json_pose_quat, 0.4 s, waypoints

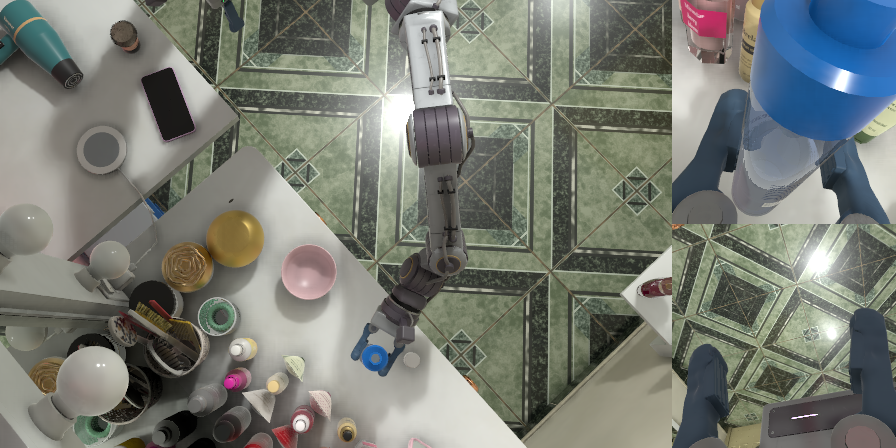R 308 45 321, 0 0 -100, 0 -100 0, 72. L 475 631 100, 88 32 -34, 34 -94 0, 39. Base. Camera 496 557 1378, -10 -12 -99, -77 64 0
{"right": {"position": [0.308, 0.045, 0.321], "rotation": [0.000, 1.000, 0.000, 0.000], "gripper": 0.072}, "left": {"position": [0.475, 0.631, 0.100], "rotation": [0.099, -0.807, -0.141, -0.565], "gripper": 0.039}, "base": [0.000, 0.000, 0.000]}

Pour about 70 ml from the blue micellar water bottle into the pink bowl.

{"left": {"position": [0.475, 0.631, 0.105], "gripper": 0.035}}
